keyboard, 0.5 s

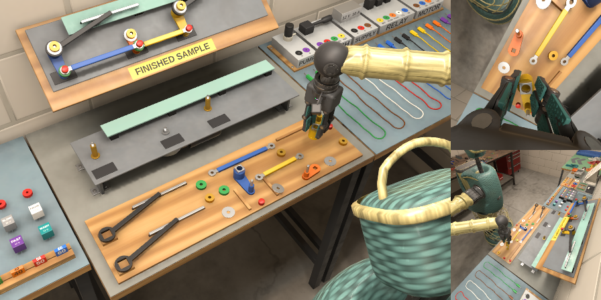R 279 1007 990, 0 100 0, -77 0 64, 30. Camera 1120, 2 75 66, 100 -3 0

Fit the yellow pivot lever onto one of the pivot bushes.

> a70 r56 w22 e36 j1 x30
